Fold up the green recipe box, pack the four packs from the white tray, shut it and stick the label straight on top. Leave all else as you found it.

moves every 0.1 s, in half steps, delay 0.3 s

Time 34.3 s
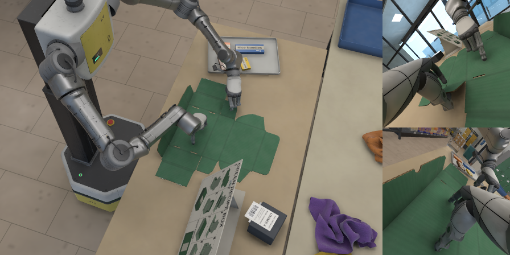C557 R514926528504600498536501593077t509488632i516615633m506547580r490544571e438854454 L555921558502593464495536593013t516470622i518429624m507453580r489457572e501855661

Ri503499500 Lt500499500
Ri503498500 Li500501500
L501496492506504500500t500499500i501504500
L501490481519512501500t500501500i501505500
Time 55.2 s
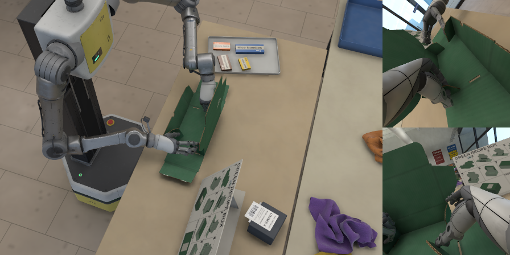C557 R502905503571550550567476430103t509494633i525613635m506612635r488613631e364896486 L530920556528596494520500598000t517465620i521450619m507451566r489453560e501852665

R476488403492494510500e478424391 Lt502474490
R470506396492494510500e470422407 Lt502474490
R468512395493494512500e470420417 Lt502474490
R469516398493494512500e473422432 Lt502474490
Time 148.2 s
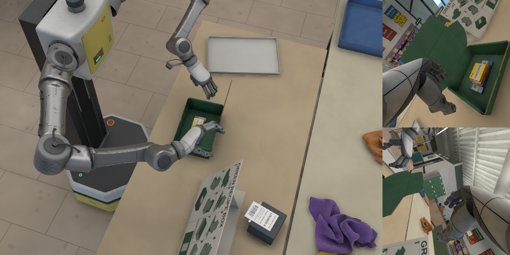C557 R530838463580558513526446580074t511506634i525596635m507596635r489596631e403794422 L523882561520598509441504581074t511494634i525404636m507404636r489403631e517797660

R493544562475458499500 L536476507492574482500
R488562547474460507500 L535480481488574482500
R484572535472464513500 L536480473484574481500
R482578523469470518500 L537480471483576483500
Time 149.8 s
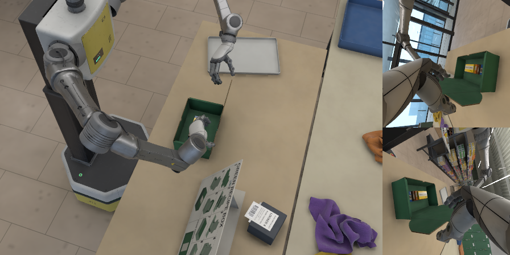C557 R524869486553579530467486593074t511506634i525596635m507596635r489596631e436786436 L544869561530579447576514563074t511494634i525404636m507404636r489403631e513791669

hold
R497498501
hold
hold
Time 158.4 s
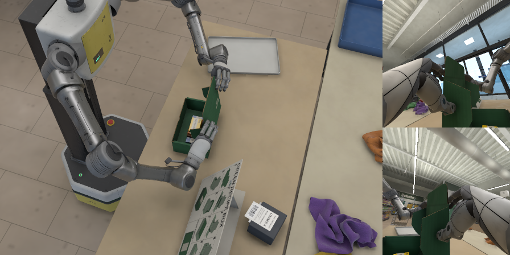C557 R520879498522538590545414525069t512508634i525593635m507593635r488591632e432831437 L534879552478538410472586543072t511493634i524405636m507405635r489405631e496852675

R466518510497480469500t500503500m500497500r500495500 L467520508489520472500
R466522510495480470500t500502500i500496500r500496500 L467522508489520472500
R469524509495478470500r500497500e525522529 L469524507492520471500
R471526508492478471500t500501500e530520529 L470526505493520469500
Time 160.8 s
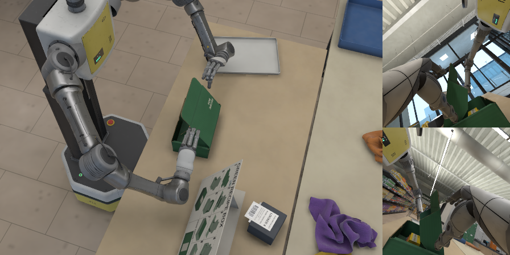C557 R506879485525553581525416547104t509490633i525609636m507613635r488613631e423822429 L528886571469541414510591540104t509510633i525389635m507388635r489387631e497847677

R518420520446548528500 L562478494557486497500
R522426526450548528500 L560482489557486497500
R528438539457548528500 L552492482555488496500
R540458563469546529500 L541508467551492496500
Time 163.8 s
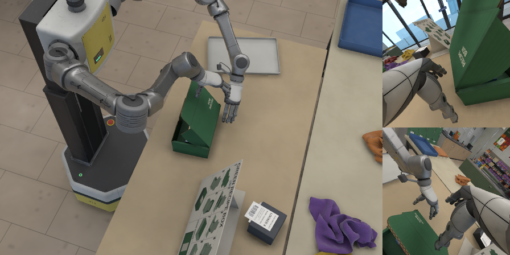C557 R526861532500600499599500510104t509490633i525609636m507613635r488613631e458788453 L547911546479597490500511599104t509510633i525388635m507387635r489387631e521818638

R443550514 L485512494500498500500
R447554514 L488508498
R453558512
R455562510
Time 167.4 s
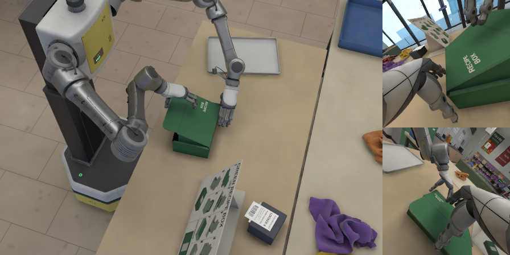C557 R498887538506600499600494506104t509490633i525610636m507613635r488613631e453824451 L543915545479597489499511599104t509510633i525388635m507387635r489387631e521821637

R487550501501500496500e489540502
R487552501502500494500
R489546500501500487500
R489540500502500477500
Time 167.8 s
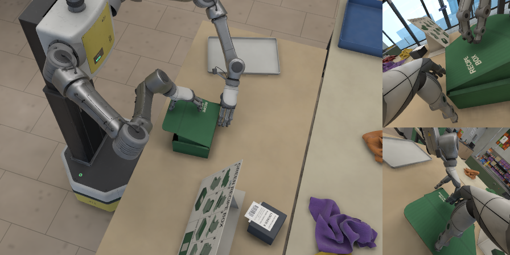C557 R500895539500600499599500511104t509489633i525610636m507613635r488613631e453827451 L543915545479597489499511599104t509510633i525388635m507387635r489387631e521821638

R493532497504500467500t500502501
R497522497504500463500
R502514494504500467500e464544494
R509508493503500471500
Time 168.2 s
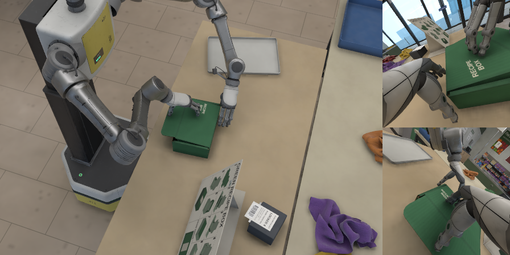C557 R499904539511599501599489510104t509489633i525610636m507613635r488613631e447839451 L543915545479597489499511599104t509510633i525388635m507387635r489387631e521821637

R511506494501500481500t501505501
R506504496502500490500t501506502
hold
R501504498t501506502
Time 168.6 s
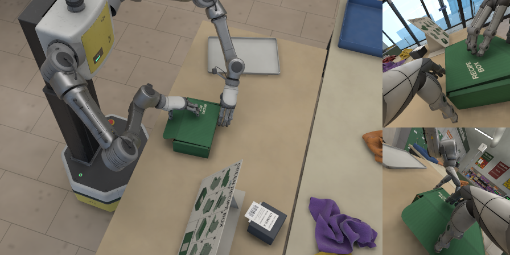C557 R500906538532595503594468510104t508487632i525610636m507613635r488613631e441846450 L543915545479597489499511599104t509510633i525388635m507387635r489387631e521821637

Rt501506502
R505506498501498498500t501506502
R511508498t501506502 L499498502
R517510496500498494500
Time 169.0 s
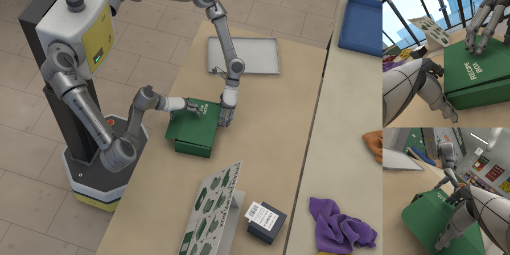C557 R501906538533594503594467510104t509488633i525610636m507613635r488613631e441846450 L543915545479597489499511599104t509510633i525388635m507387635r489387631e521821637

R515508495501498487500t501507502 L497498503500498500500
R510506495501498486500t501508502 Li502499500
Rt501509503
hold
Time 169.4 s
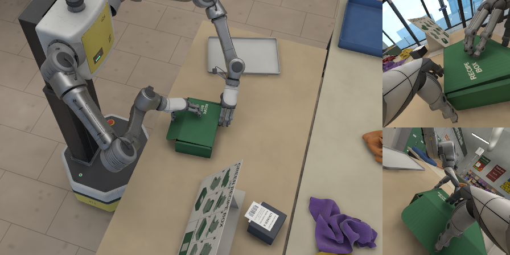C557 R503907537534594504593466511104t508488632i525610636m507613635r488613631e440847450 L543915545479597489499511599104t509510633i524388635m507387635r489387631e521821638

Rt501510503 L497498501500502500500
Li503501500
hold
Rt501509503
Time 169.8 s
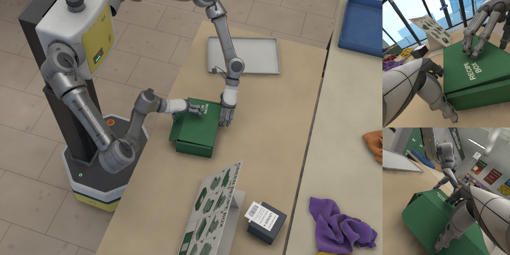C557 R504907537538593504592462511104t508488632i525610636m507613635r488613631e439848450 L543915545479597489498510599104t509510633i524387635m507387635r489387631e521821638

L494500500
Li503498499
R490496503500500500500t501509503 Li504497499
R476490506499498502500e501494496 Li504496499
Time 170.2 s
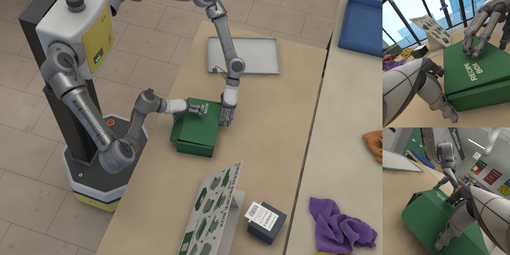C557 R504907537538592504592462511104t509490633i525610636m507613635r488613631e439848450 L543915545479597489498510599104t509510633i524390636m507387635r489387631e521821638

R467486508499498502500e501494496
R462484509500500504500e499496497 Li503496499
R468474505501506509500t500502501e504492500
R477464498499514514500t500499500e516484502 Li500499500
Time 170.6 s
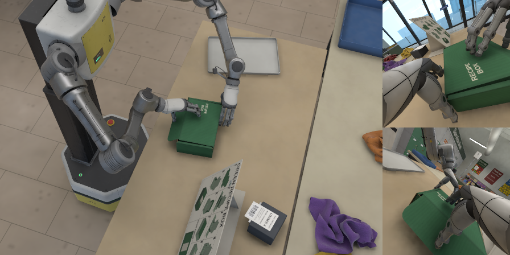C557 R500906538536593504592464512100t509495634i525610635m507613635r488613631e439847449 L543915545479597489498511599104t509510633i526388635m507387635r489387631e521821638

R486456492499520519500t499494499e527478508
R491452490498524521500t499493498
R492464493498518516500t499494498 Li499499500
Li499500500
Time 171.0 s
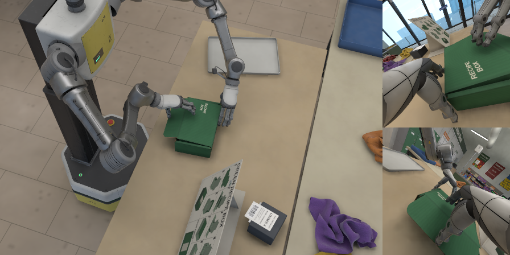C557 R494900538527596502596473504099t510496635i525610635m507613635r488613631e441845449 L543915545479597489498510599104t509510633i527387635m507387635r489387631e521821638

Li498502501
Rt500499500
R500498500
R508504501499502502500 L497498503
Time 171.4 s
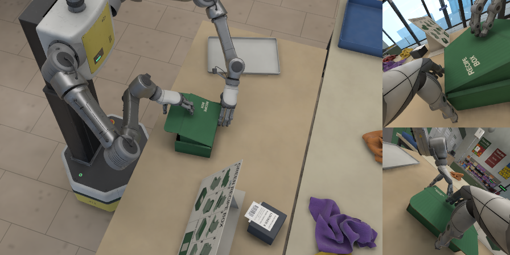C557 R493896537520598499598480497104t509490633i525611635m507613635r488613631e444843451 L543915545479597489499510599104t509510633i526387635m507387635r489387631e521821638

R516508502500504504500 L496498505
R516510502500502496500
R508508501499500485500
R508502497499500476500
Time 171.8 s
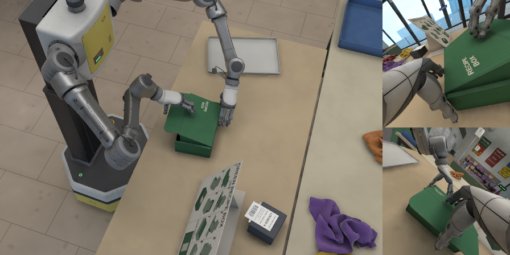C557 R495897537518598499598481495104t509490633i525611635m507613635r488613631e445843452 L543915545479597489498510599104t509510633i525388635m507387635r489387631e521821638

R515496495499500474500t500503501e490510498
R524494492500500478500
R531494493499500485500t501507502 L496500500500500500500i503500500
R531500493500500489500t501508503
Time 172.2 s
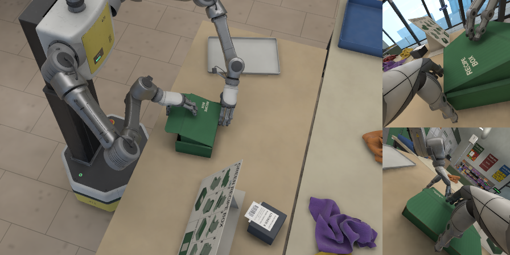C557 R498897536532595498595468495104t508485631i525611635m507613635r488613631e443847452 L543915546479597489498510599104t509510633i523388635m507387635r489387631e521821639

R531506493499500491500t501510504 Li504500500
R531512493500500496500t501511504 Li505501500
R531514493500500500500t502512504e508490501
R529512492501500503500t501511504e511486500
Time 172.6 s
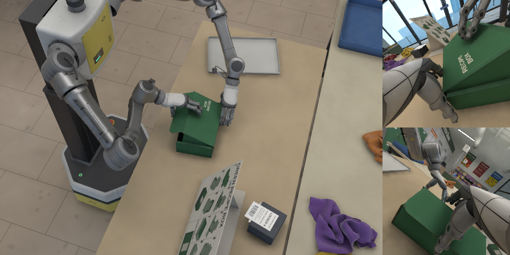C557 R505897535539592498592461495104t508484631i525611635m507613635r488613631e443847452 L543915546479597489497510599104t509510633i522387634m507387635r489387631e521821639

R529512492500500504500e511486500 Li504500500
R519508495500500504500 Li504500500
hold
R500498500 Li503502501
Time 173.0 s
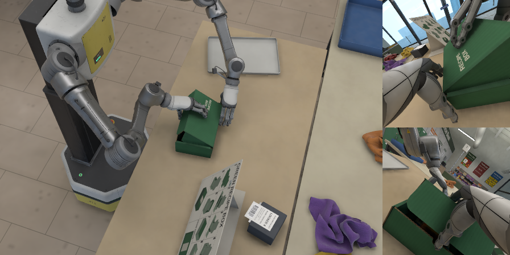C557 R511901533537593497593463495104t509491633i525611635m507613635r488613631e445845452 L543915546479597489497510599104t509510633i525388634m507387635r489387631e521821639

Ri500502499 Li502503501
R500498500t501504501 Li502505501
Li502505501
R502500501501500503500t500503501 Li502505501
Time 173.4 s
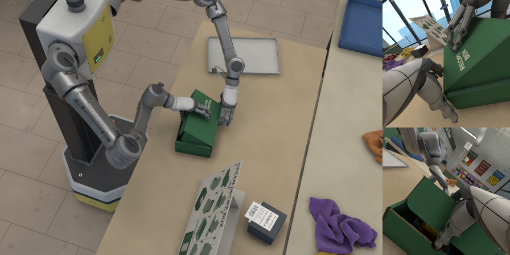C557 R512901533536593498593464495103t509492634i525611635m507613635r488613631e445845453 L543915546479597489497510599104t509510633i526389635m507387635r489387631e521821639

R504502500501500509500t500502501 Li501505502
R506504500501500515500i501504499 Li501506502
R508504501500500517500t500503501i501504499 Li501507502
R508504501500500517500i501503499 Li500506501
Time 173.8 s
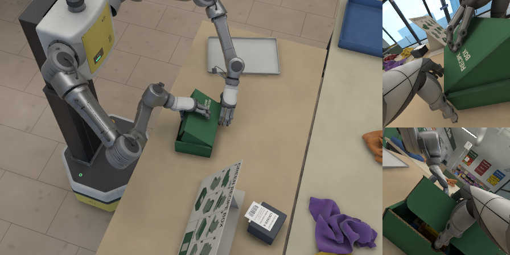C557 R512901533534594498594466495104t509491633i524610635m507613635r488613631e446844453 L543915545479597489497510599104t509510633i526393636m507387635r489387631e521821639

R507504498501500515500
R504504500502500516500i500499500
R504504500502500518500
R503504499501500520500i500496501m500497500e520470504
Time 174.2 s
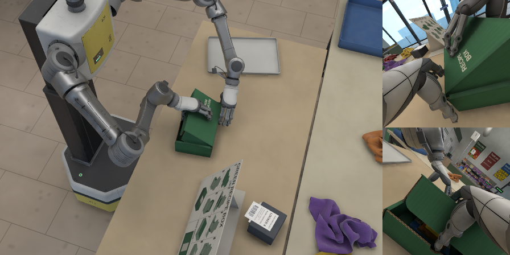C557 R514903533523597498597477495104t509489633i525616634m507615635r488613631e448841453 L543915545479597489497510599102t509510633i525397637m507387635r489387631e521821639

R500508500501500520500i500495502m500496501
R496510500501500520500i500494502m500495501
R491510501501500520500i499493503m500494502
R487508501500500522500i500492503
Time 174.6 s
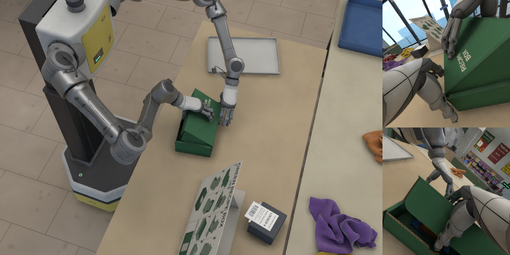C557 R514902533513599499599487495104t509490633i525617633m506616634r488613631e451836454 L543915545479597489497510599102t509510633i524397637m507387635r489387631e521821639

R484510502499500523500i500490503m501492502
R486514503502498522500i500489504m501490503
R491516501503498520500i500488504m501488503
R493520502502498518500i500487504m501487503
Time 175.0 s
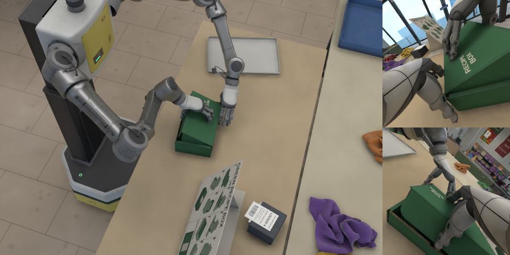C557 R513902534503600499600497494104t509490633i525618633m506619634r488613631e453833454 L543915545479597489497510599102t509510633i525397637m507387635r489387631e521821639

Ri500488504m501485503
Rm501486503 Li500501500
R494504500t500498500i500502500 Li500493499
R492504499500500506500t500497499i500507498 Li500490498
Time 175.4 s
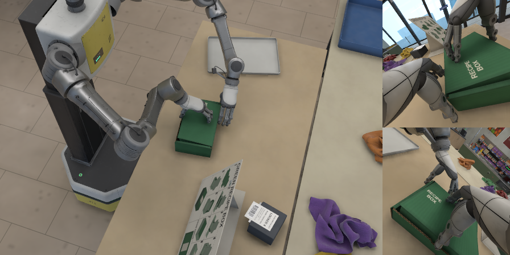C557 R512904534496600500600504495100t509493634i525606637m506613635r488613631e454832455 L543915546479597489498510599101t509510633i525399637m507387635r489387631e521821639

Rt500496499i500507498m501493501 Li500491498
hold
Rm500495500 Li499497499m500501500
Li497499499m499516499r499508501
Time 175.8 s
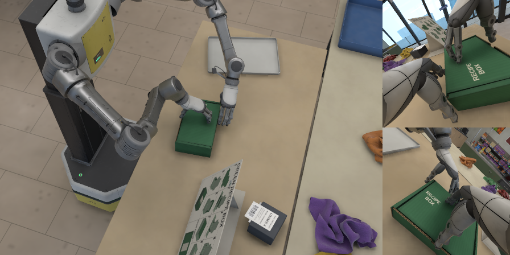C557 R512904534495600500600505495103t509491633i525610636m507610636r488613631e455832455 L543915546479597489498510599104t509510633i525390636m507387635r489387631e521821639

Rm499496500 Li494500499m498544486r499540495
Rm499497500 Li493500499m499558461r499562471
Lm501545449r501556445
Rm499497501 Lm501521461r499528451
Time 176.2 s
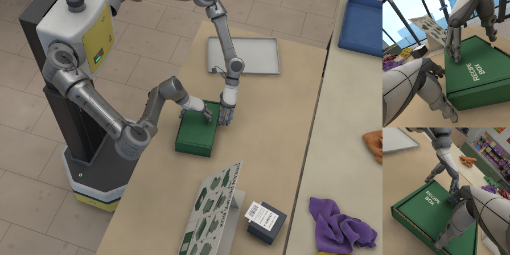C557 R512904534495600500600505495104t509490633i525612635m507610636r488613631e455832455 L543915546479597489498510599095t509510633i522391636m505408633r488401632e521821639

Rm499498501 Li499495498r501506474
Lm501501495r501500490
Lr501500494
R496494499t501505501i500497501m500495500r500496500 L504494501t501494501i499500500
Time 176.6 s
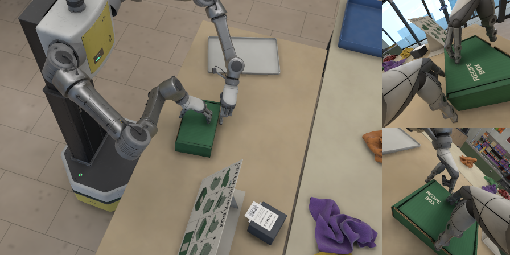C557 R512904534495600500600505495104t509490633i525612635m507610635r488613631e455832455 L543915546479597489498510599071t509510633i517393636m506453582r488456577e521821639

R496476499t501509501i500494501m500493500r500492500 L515484506t501491501i499504500
R497458497t502511500i500491500m500491499r500490500e505466491 L521468512t502489501i500507500
R496450494500498500500t502511500i500490500m500491500r500489500e503458486 L519450516t502490500i500509499
R489450483500494500500t502510500i500491499m500490500r500489500 L518436524498498499500t502490500i500509499
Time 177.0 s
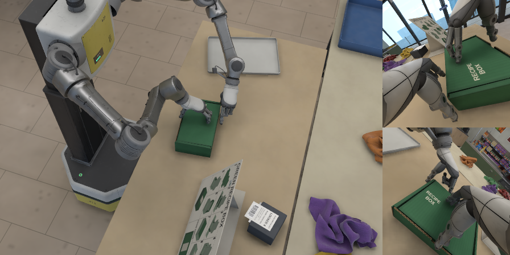C557 R512902534494600500600506495097t509495634i525609636m506606635r488609631e455830455 L544914546479597489498510599065t510505634i516394636m507453580r489456571e521820639

R484456468500492500500t502510500i500491499m500489500r500489500 L523430535496494499500t502491500i500509500
R478462446500488500500t502510500i500490500m500489500r500490500 L535440554490484498500t502490500i500510500
R472466429503482499500t502511500i500490500m500489500r500490500 L551460578481472499500t502490500i500510500
R467470419503478499500t502510500i500489500m500489500r500489500e423450429 L565478598475464499500t502491500i500511500
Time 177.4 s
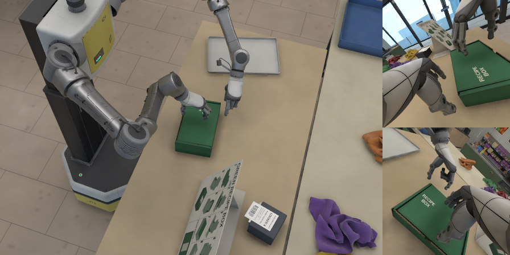C557 R510893530494600500600506498071t512508634i525596635m506594635r488595631e453822450 L549902551480597488496512599046t512492634i516406635m507453580r489456571e521812645

R465472413501476498500t502509500i500489500m500490500r500489500e417442433 L571488609471458497500t501491500i500511500
R464472411501476498500t501507500i500494500m500495500r500495500 L573494614471456497500t501492500i500511500
R465472409503476499500t500502500i500495500m500496500r500495500 L573498614469456497500t501493500i500505500
R463474408502476501500t500502500i500496500 L576496613469454497500t500500499
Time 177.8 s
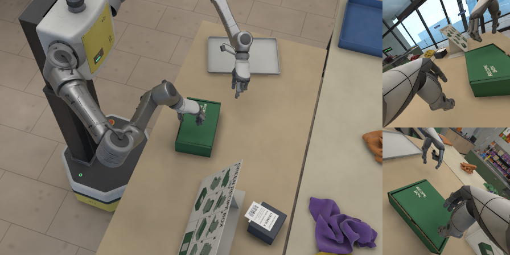C557 R504886514495600500599505513045t514520634i525582635m506580635r488582631e438812436 L562895569487594468473527592028t513481634i516420636m507453580r489456571e514816666

R465474407501478498500i500498500m500499500 L576498613469454497500t500492498i501512497m500500498r500500499
R465472409501478498500t501511498i499494499m500497499 L574498613470454495500t500501500i500502500m499500500r500500501
R465472409503476499500t500501500i500499500m501500500 L574498613470452495500t500498501r500500501
R464472411503476499500t500504500i500497500m500498500e430424492 L574498613469452497500i500498501m500500501
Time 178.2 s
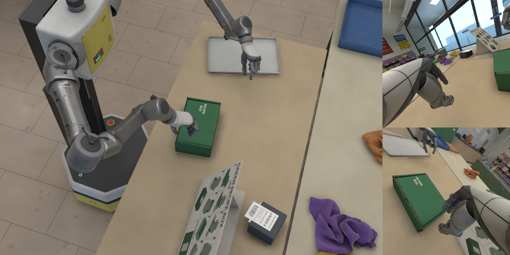C557 R497881495497600500595503530036t514524634i525577635m506576635r488577631e417801425 L579894592502585447448546572019t514475633i517427635m507453580r489456571e501829682

R465472409500476500500t499496501i501502501m500501501 L572498612469452497500t501487497i502513496m500500498r500500498
R467472408500478500500 L573498610470454495500t500499500i499499500m501500500r500500499
R467474408500478500500i500502500 L573500610470454495500t500501500m500500501
R474478430500482500500m500501500 L556502586477462498500r500500501
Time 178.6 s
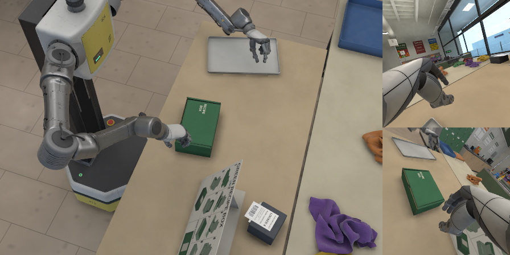C557 R490875476498600500589501546030t515528634i525574635m507575635r488577631e401786423 L596892614523572434430559541012t515471634i517432635m507453580r489456571e491843687

R485488466 L528504545488478498500
hold
hold
R497498501 L497498501500498500500
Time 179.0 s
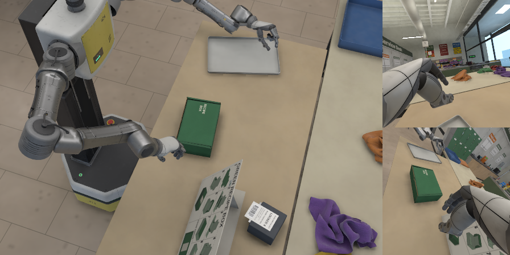C557 R485871463500600501582500557034t514526634i525576635m507576636r488577631e393776424 L608891631540561431425565514015t515472634i516428635m507453581r489456571e488851684

R497498501 L497498501
B500499497
B501498489
B503495477
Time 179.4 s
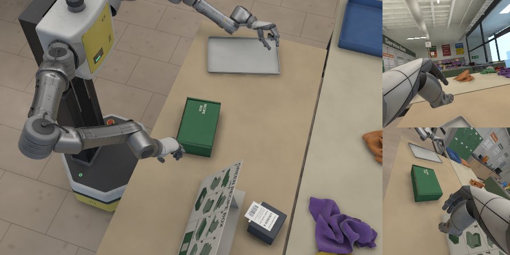C557 R485871462499600500582501557034t514526634i525576635m507576636r488577631e393776424 L608892632541560432425565512015t515472634i516428635m507453581r489456571e488852684

B504492464
B505489452
B506487442
B507485434
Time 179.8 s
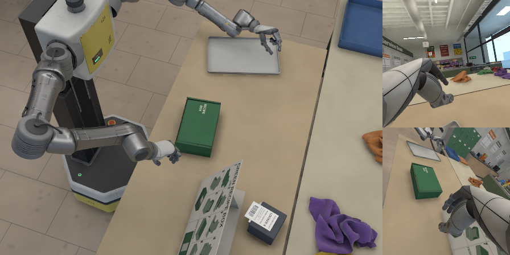C557 R478871455498600500586501551034t514526634i525576635m507576636r488577631e384776422 L611892616537560429426565517015t515472634i516428635m507453581r489456571e494852675

B508483427
B508482422
B508482420
B508482420
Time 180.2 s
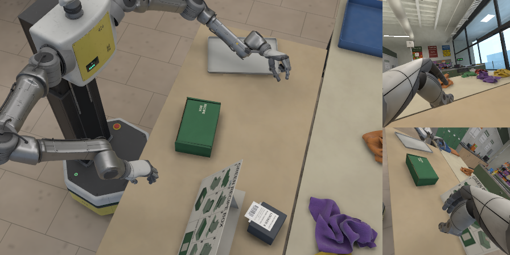C557 R454871433499600500594501534034t514526634i525576635m507576636r488577631e355776418 L614892566523560424431565530015t515472634i516428635m507453581r489456571e511852647

B508482422
B508483426
B507485433
B506487442
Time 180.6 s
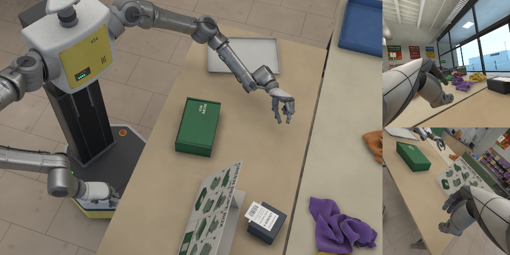C557 R418871413499600501599501512034t514526634i525576635m507576636r488577631e319776421 L605892506505560420439565545015t515472634i516428635m507453581r489456571e523852608

B505489452
B504492463
B503494475
B502497488
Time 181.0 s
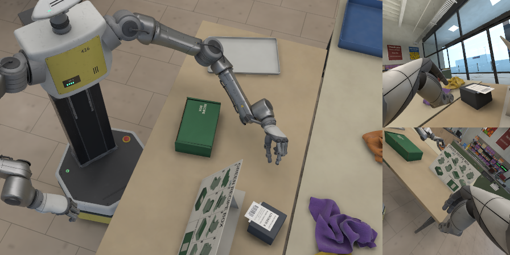C557 R389871403499600501600501495034t514526634i525576635m507576636r488577631e293776429 L589892463492560421448565555015t515472634i516428635m507453581r489456571e526852578

hold
hold
hold
hold
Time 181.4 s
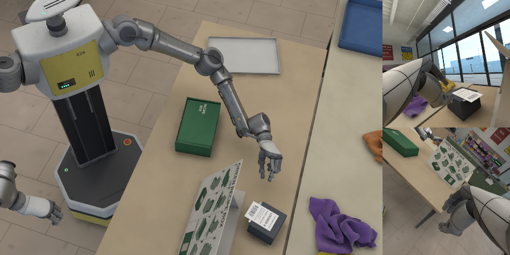C557 R381871401499600501600501490034t514526634i525576635m507576636r488577631e286776432 L584892452488560421451565558015t515472634i516428635m507453581r489456571e526852569

hold
L489522485
L483548467
L479562460
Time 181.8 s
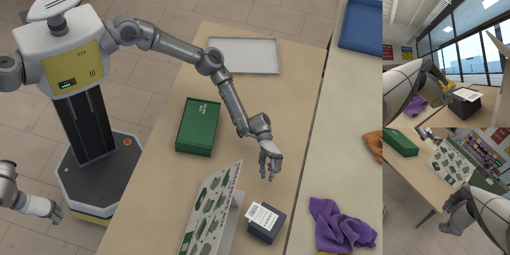C557 R381871402499600501600501490034t514526634i525576635m507576636r488577631e286776432 L584892452488560421451565558015t515472634i516428635m507453581r489456571e526852569

L480556462
L485534477
L492510493
hold
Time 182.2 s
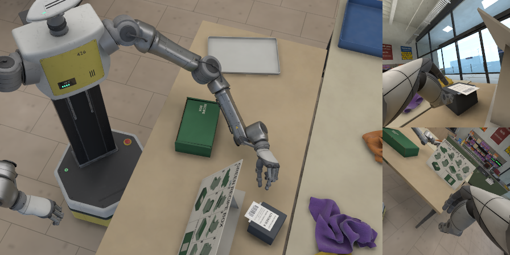C557 R382871401499600501600501490034t514526634i525576635m507576636r488577631e287776432 L581903445488560421451565557015t515472634i516428635m507453581r489456571e522859558

hold
L492506488
L482514474
L478516468
